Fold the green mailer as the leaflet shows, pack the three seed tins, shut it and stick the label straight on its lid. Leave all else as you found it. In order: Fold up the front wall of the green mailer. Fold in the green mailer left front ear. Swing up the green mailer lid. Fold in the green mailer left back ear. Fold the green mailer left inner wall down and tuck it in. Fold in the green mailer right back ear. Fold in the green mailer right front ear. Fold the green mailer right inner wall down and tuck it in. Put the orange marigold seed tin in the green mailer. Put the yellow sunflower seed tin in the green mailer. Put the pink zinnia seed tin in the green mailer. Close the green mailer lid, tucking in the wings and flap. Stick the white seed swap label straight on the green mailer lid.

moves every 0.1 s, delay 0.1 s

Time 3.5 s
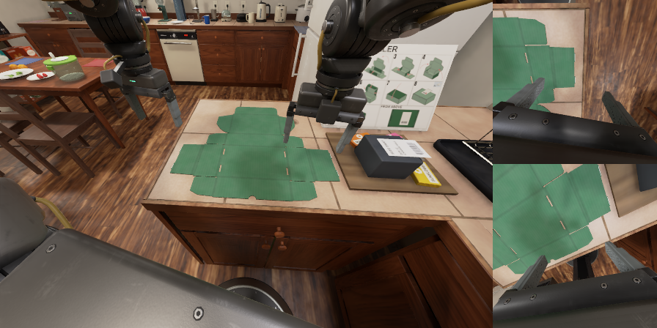C548 R541563319500600500595500470110e569469260 L442564346500600500405500530110e397486303 E517548

hold
R500499500 L500498500
R500495500e500495500 L500495500e500495500
R500490500e500490500 L500490500e500490500
R500485499e500484500 L500485500e500485501
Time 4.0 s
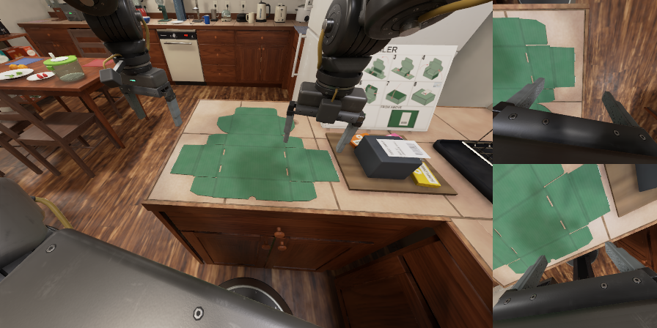C548 R541563319500600500595500470110e569469259 L442563346500600500405500530110e397485302 E517548

R500481499e500481500 L500481499e500481500
R500476500e500478499 L500476499e500478499
R500473500e500477498 L500473500e501476498
R501475500e500477498 L500475500e501477499
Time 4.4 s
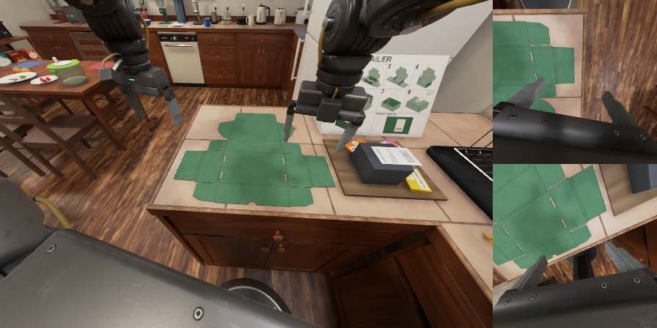C548 R541562319500600500595500470110e569469259 L442562346500600500405500530110e397485302 E517548

R501477500e500478499 L501477500e501477499
R500480500e500479500 L501480500e500479500
R500479500e500479500 L500479500e500479500
R500479500e500479500 L500478499e500479500
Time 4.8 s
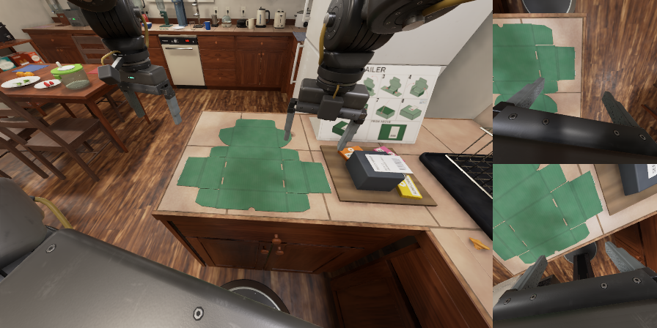C548 R542561319500600500595500470110e569470259 L442562346500600500405500530110e397486302 E517548

R500479499e500479500 L500479499e500479500
R500479499e500479500 L500479500e500479500
R500479500e500479500 L500479500e500479500
R500480500e500479501 L500480500e500479501
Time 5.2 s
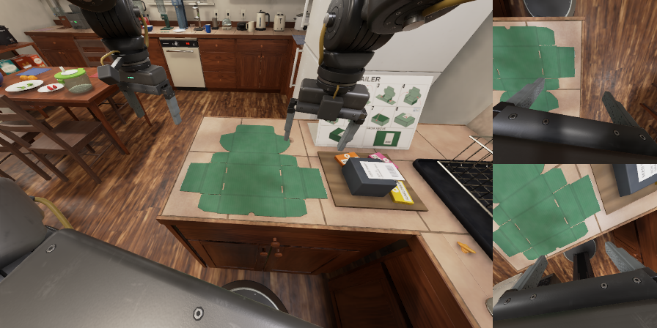C548 R541561319500600500595500470110e569470259 L442562346500600500405500530110e397486302 E517548

R500479500e500479501 L500480500e500479501
R500478500e500478500 L500478500e500478500
R500478500e500478500 L500477500e500478500
R500478499e500478500 L500477499e500478500
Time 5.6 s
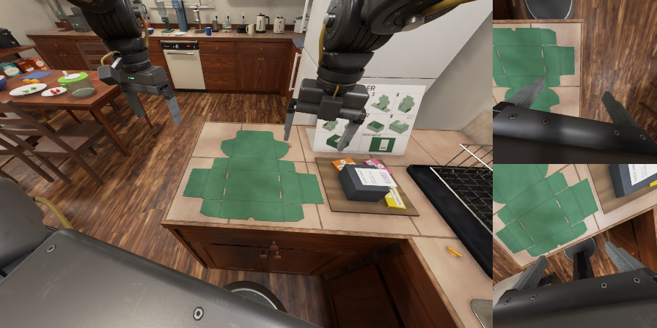C548 R541561319500600500595500470110e569469259 L442562346500600500405500530110e397485302 E517548

R500478499e500478500 L501478499e500479500
R501479500e500479500 L501480500e500479500
R501479500e500479500 L500480500e500479500
R500480500e500479501 L500479500e500479500
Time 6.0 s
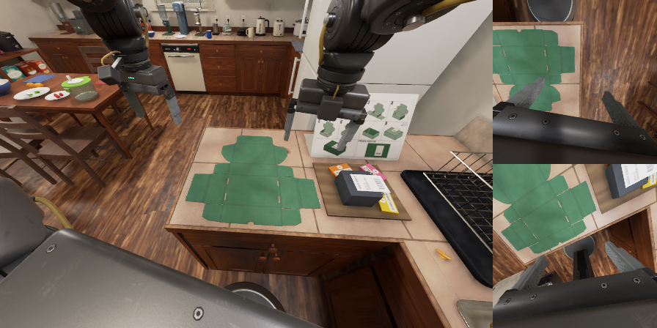C548 R542561319500600500595500470110e569470259 L442562346500600500405500530110e397486302 E517548

R500478500e500479500 L500478500e500478500
R500479500e500479500 L500479500e500479500
R500481500e500480501 L500480500e499480501
R500484500e500480503 L500484500e498482502
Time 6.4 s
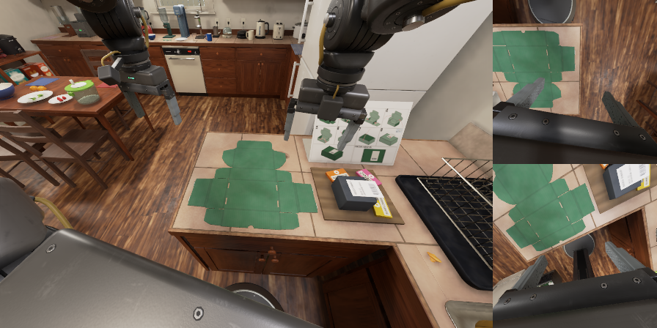C548 R541562319500600500595500470110e569469259 L442562346500600500405500530110e397485302 E517548

R500488500e501484503 L500489500e498486502
R500494500e500491501 L500494500
hold
hold
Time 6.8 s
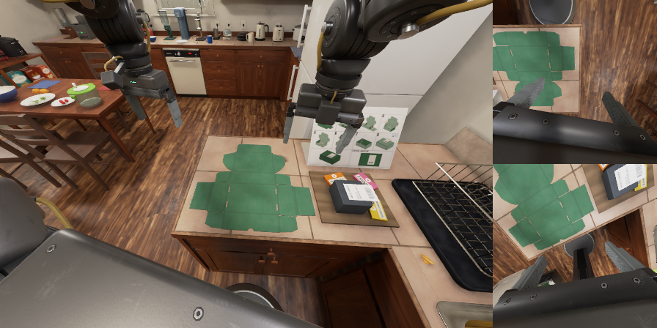C548 R541564319500600500595500470110e569469260 L442564346500600500405500530110e397486303 E517548

hold
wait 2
E491501
E468505
E436510
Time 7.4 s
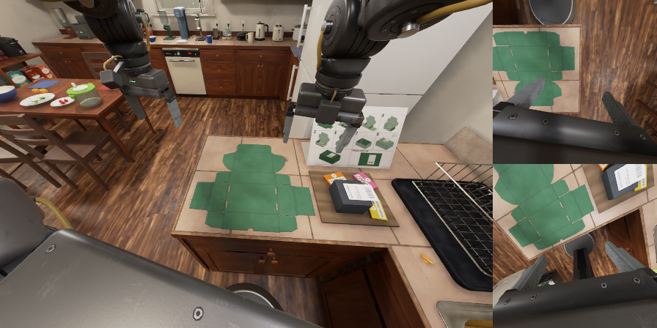C548 R538563321500600500596500474110e568469262 L438564343500600500404500527110e394486298 E515548

E411514
E403515
E417512
E448508
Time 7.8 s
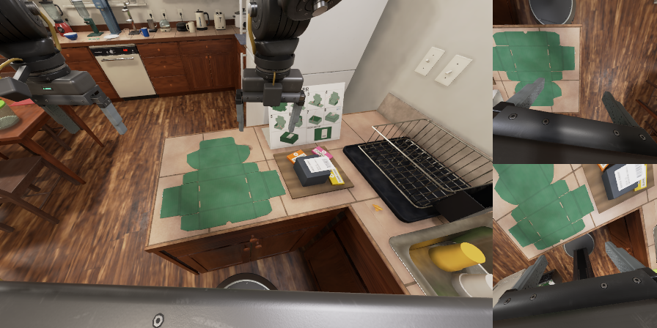C552 R500562328500600500599500511110e550468285 L399562312500600500401500489110e375484254 E493551

hold
hold
hold
hold
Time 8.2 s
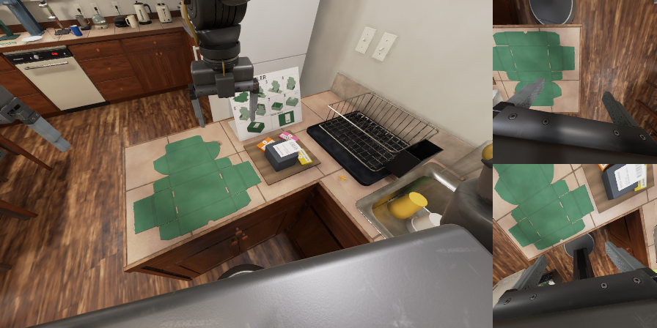C552 R491561328500600500598500520110e544467289 L392562303500600500402500480110e373484243 E488552

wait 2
B500500502
B500500512
B500500530
L498500498 B500500547
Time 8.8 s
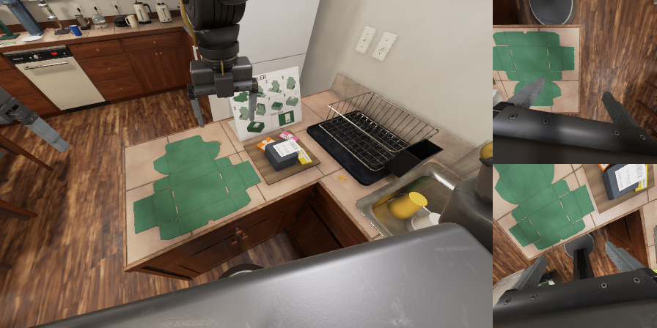C552 R491561328500600500598500520110e543467289 L391562303500600500402500480110e372484241 E488552

R497499498 B500500556
B500500555
B500500546
B500500530
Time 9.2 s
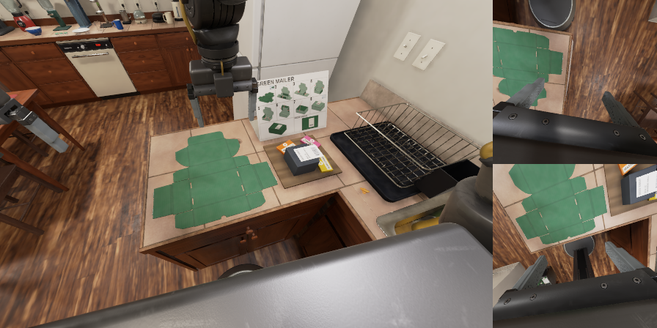C552 R491561328501600500598499520110e544467290 L391562303500600500402500480110e373484241 E488552

B500500512
R505500502 L505499503
hold
hold
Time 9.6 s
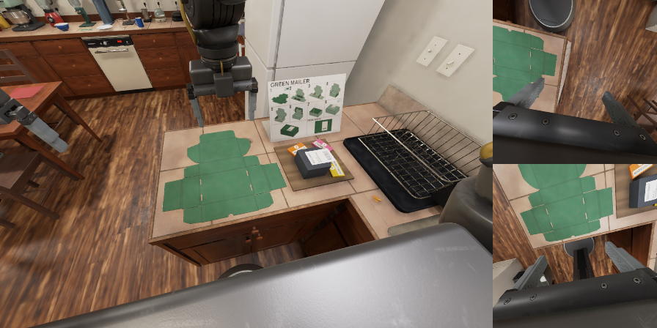C552 R491561328500600500598500520110e544467289 L391562303500600500402500480110e372484243 E488552

hold
hold
R500500499 L500499499
hold
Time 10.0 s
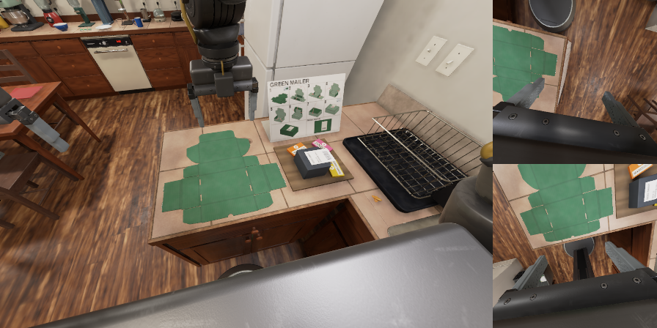C552 R491561328500600500598500520110e545467289 L392562303500600500402500480110e373484243 E488552

hold
hold
hold
hold
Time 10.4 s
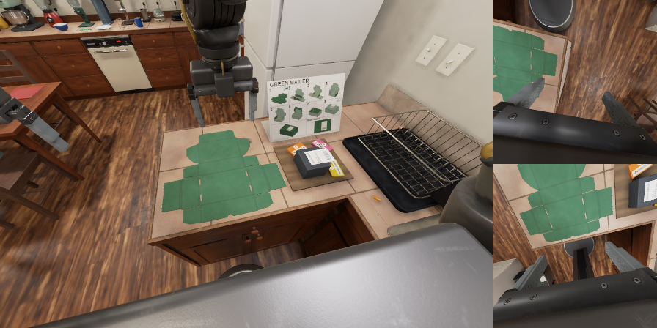C552 R491561328500600500598500520110e544467289 L392562303500600500402500480110e372484243 E488552

L497500499501500500500
L494499498502501500500
L491498496502501500500
L488497495503502500500e495500485
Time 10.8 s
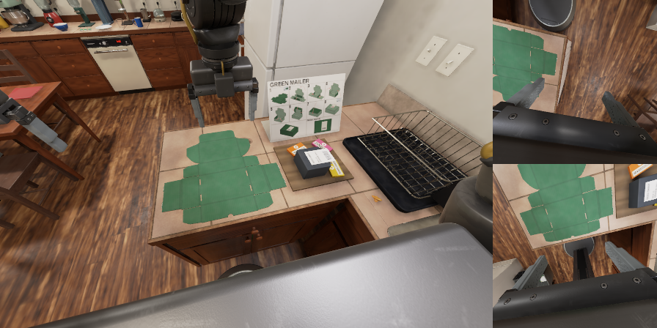C552 R491561328500600500598500520110e544467289 L390562303500600502402500481110e371484241 E488552

L484497494505503500500e494501480
L481498492506503500500e491504477
L479499491506504500500e489506474
L478500490507504500500e488508471
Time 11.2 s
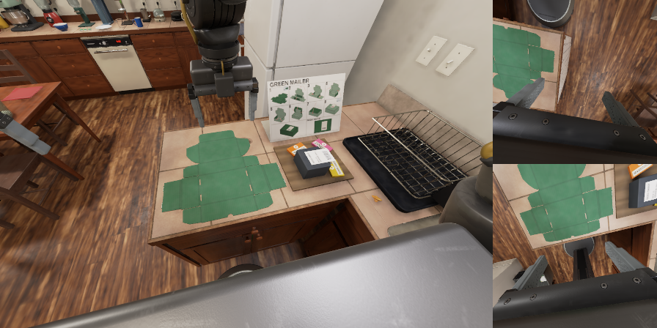C552 R491561328500600500598500520110e544467289 L383561300501600509401502485110e367486231 E488552

L477501489508505500500e486511468
L477503488508506500500e485515466
L477506488509507500500e485519466
L479509488510508500500e484524465
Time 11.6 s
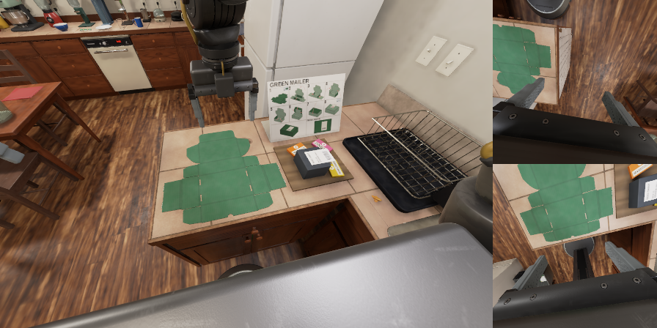C552 R491561328500600500598500520110e544467289 L372562295503598522400504495110e361492217 E488552

L482512490511510500500e484527466
L485515492511511500500e484531469
L489519494511512499500e484537472
L494522498511513498500e484542476
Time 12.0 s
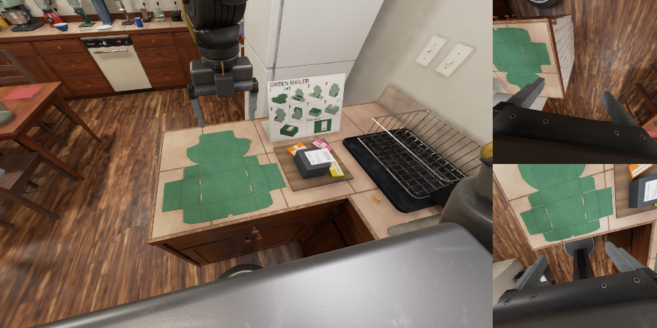C552 R491561328500600500598500520110e544467289 L365568291509593536401505512110e354506204 E488552

L499526502511514498500e483547482
L505529506511516497500e483552490
L512533510510518495500e484555498
L519536515509520494500e485559508
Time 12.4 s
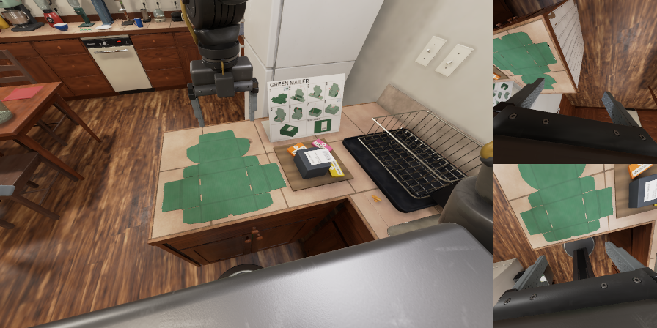C552 R491561328500600500598500520110e544468289 L366579293521586546405506532110e347528199 E488552

L527536520509522493500e487559518
L536536525509525493500
L545533529510528494500e493552539
L553530531510530495500e497545549
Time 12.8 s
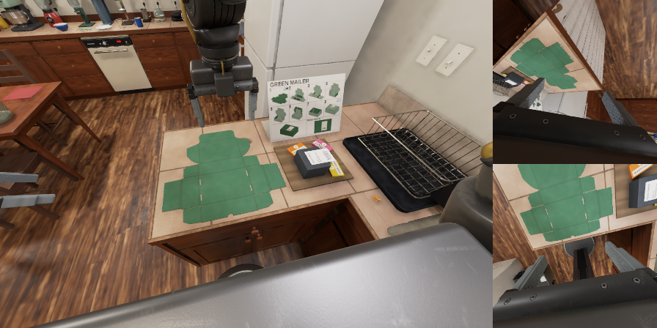C552 R491561328500600501598500520110e545467289 L381596303548575545426508567110e343551211 E488552

L558523532511531497500e501535556
L563518531512533499500e506529561
L565513528512534501500e510517566
L564510524512534503500e514506567
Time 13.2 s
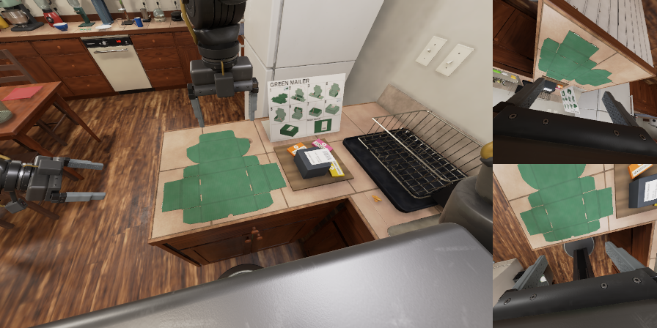C552 R491561328500600500598500520110e545467289 L404603314566568531460498591110e345563236 E488552

L562509520513535505500e518497568
L557508516513535506500e522490566
L550508512512535508500e526482564
L542509508510533510500e530477558
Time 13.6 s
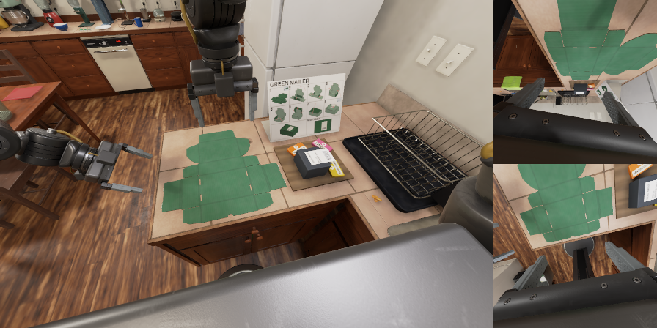C552 R491561328500600500598500520110e544467289 L428607322571570507510479597110e355560263 E488552

L534509505509531511500e531472554
L525509504509530512500e532467547
L516508504508528512500e533466540
L508506505507526512500e533463534
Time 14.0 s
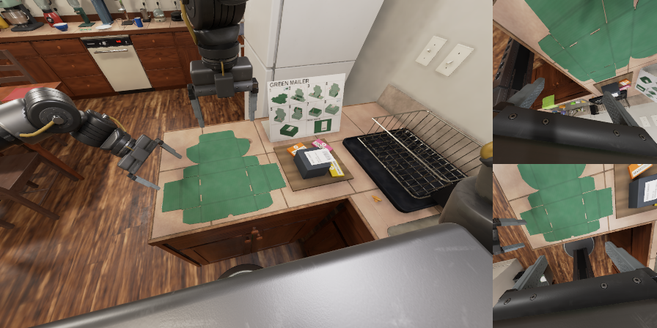C552 R491561328500600500598500520110e544467289 L441611324558580487556473578110e368547283 E488552

L501504506507524513500e532463528
L496502506506522513500e532464523
L493499507505520513500e531466519
L490497508505517513500e530468515
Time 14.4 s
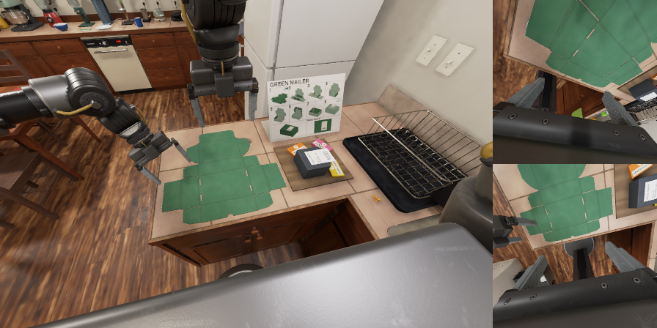C552 R491561328500600500598500520110e544467289 L441613327537591478583479552110e382532294 E488552

L488495509504515512500e527470511
L487493508503513511500e525473508
L487492508503511510500e522477506
L488493507503509508500e518481504
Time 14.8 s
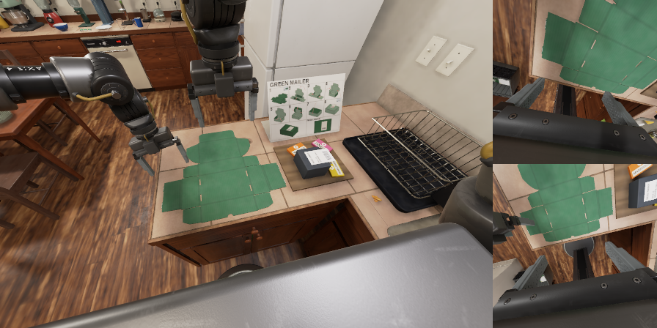C552 R491561328500600500598500520110e544467289 L436610331515597478595493531110e392521297 E488552

L490493506502507507500e516484503
L492495505501505505500e513488502
L494496503501504503500
L497497502501502502500
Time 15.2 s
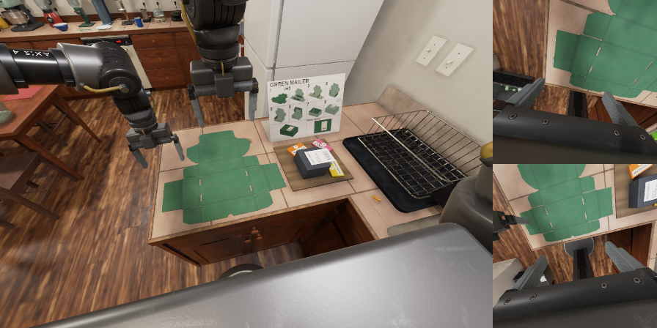C552 R491561328500600500598500520110e544467289 L432608333506598479597499523110e397516298 E488552

L499499500
hold
hold
hold
R503512497500519500460e509509519 L514512504500500500470
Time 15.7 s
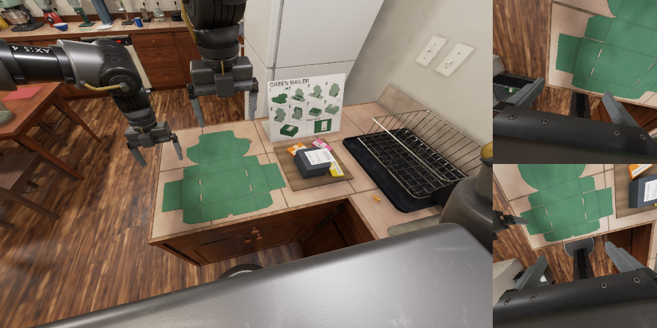C552 R491561328500600500598500520110e544467289 L432607333505598480598500522110e398515298 E488552

R505523495500539500500e516517534 L527524508
R508529496500547500500 L534530511
R509529497500548500500 L534529513
R507529494500548500500 L534529511
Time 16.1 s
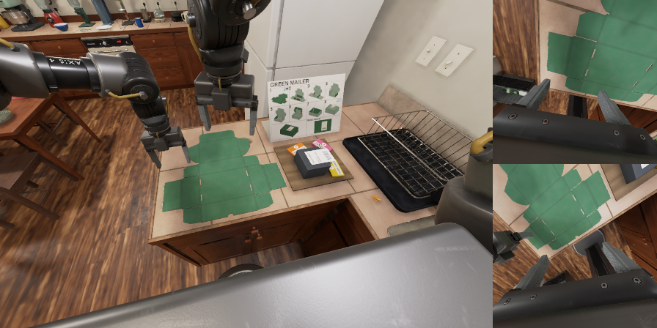C552 R493571326501600500595500468087e549474301 L442617336504598480598500522080e407524305 E488552

R505528492500548500500 L532528509
R505528492500548500500 L532528508
R506528493500548500500e503516518 L532528510
R507528494500548500500e501516517 L533529511
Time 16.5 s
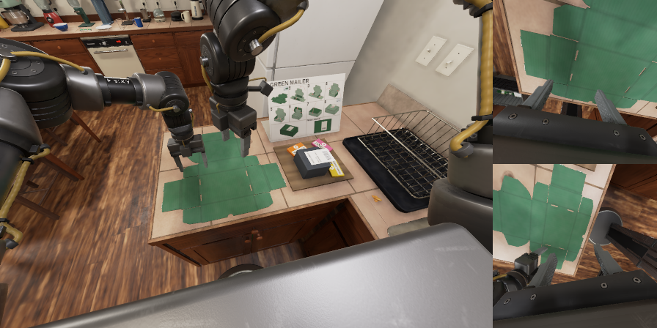C552 R496584323500600500544500410070e551482311 L458630341505598480598500522080e421534311 E488552

R507528495500548500500e501518517 L533529511
R507528494500547500500e501519517 L533529510
R506529493500548500500e500520517 L533529510
R506528493500548500500e499520517 L533528510
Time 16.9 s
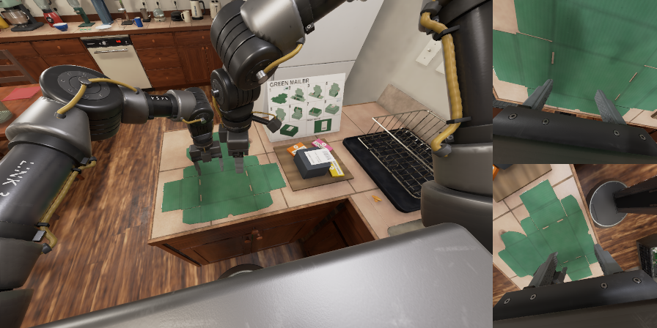C552 R499596321500600500477500403070e551490317 L472643346505598479598500522080e437545313 E488552

R506528494500548500500e498521516 L531526509
R507529494500548500500e498522515 L520517506
R507529494500548500500e497523514
R506528493500548500500e498523514
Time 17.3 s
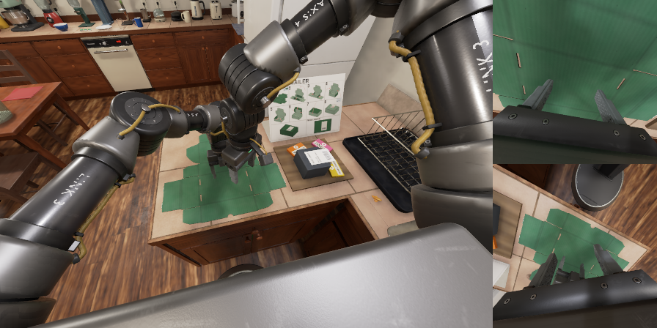C552 R501607318500600500425500433070e549499324 L480650348504598480598500522080e448553312 E488552

R504528493500548500500e496524513
R504528493500548500500e496525512
R504529494501548501500e495526512
R502529495501548502500e494527511
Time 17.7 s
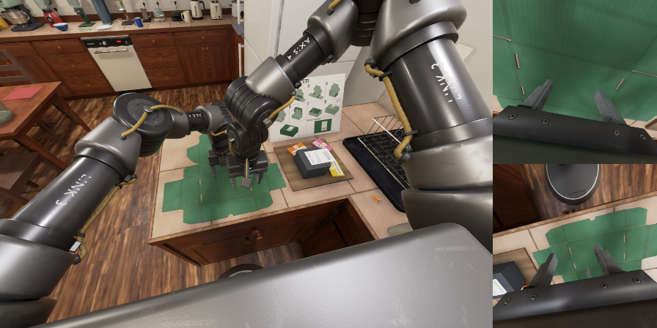C552 R504620316499600501400499506070e549510329 L480650348505598480598500522080e449552313 E488552

R499529496501548502500e490526509
R495529496501548501500
R491528497501548501500
R488527498501548501500
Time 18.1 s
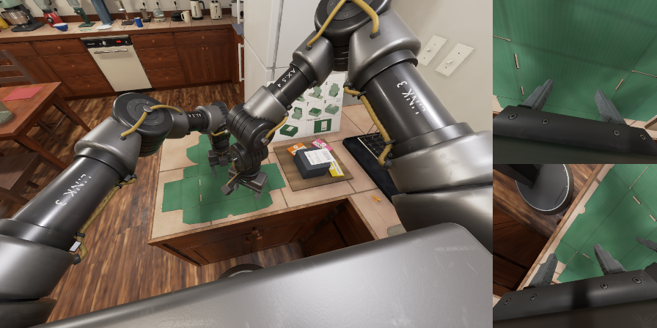C552 R502631314498600503421497561070e543522333 L480650348505598480598500522080e448553313 E488552

R487527498501547502500e480527501
R487526498501538502500e481526500
R487526498501528501500
R487526498501515500500
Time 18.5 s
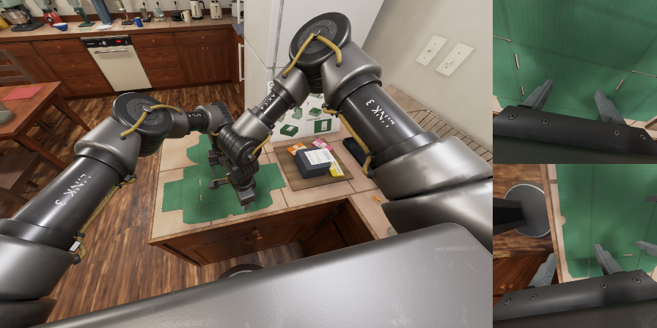C552 R497642314498600505470494595070e536533333 L480650348505598480598500522080e448552313 E488552

R488525498500505500500
R492516499
hold
hold
